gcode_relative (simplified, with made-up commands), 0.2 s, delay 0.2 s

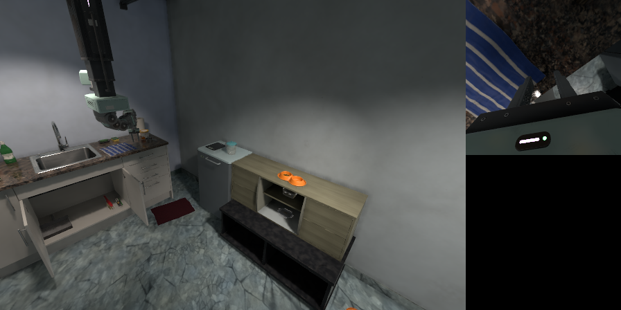R 620 -382 1003, 0 -1 -100, -44 -90 1, 47. Base. Camera -1691 474 1848, 61 -68 -41, -73 -68 3

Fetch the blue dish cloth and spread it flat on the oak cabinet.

G91 G1 X-6.2 Y6.7 Z-19.9 A-0.1 B0.2 C-4.7 S28.2
